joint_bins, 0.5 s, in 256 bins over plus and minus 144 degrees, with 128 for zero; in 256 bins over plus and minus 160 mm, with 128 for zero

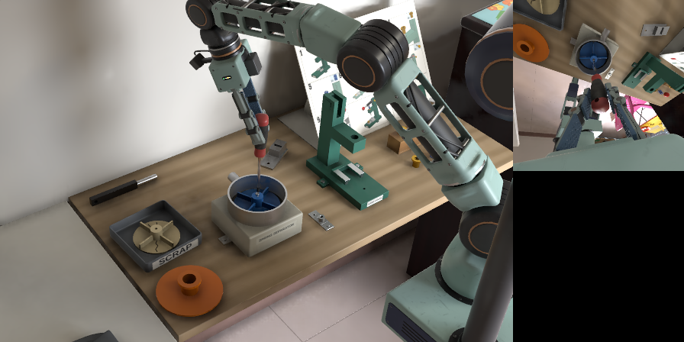R joints -32 39 -22 63 4 99 153, 512 144 1053, -28 -24 -93, 65 -76 0, 32. Torso joints 310. Base. Camera -466 935 1949, 61 -49 -63, -61 -79 3

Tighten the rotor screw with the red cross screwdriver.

123 115 135 148 112 108 91 0 128 128 128 128
